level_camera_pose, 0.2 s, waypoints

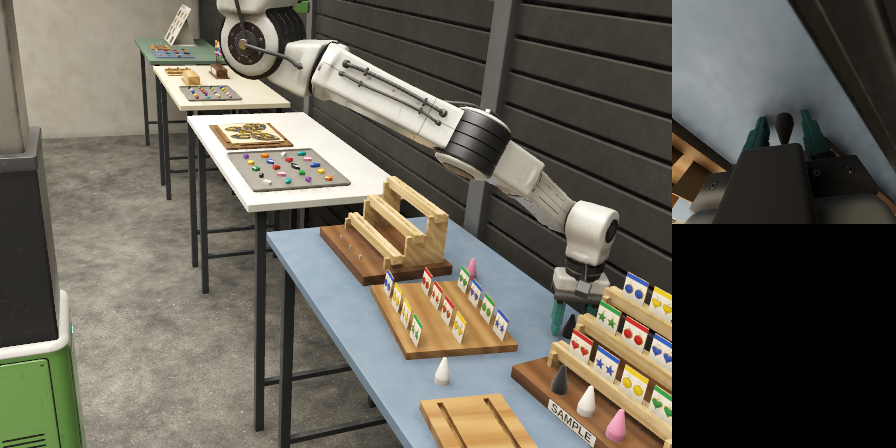R 498 656 1098, 0 100 0, 99 0 -16, 46. Base. Camera 671, 2 38 92, 100 -5 0
R625664524500600500599500484046 B500500500

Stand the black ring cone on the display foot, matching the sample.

R625664524500600500599500484006
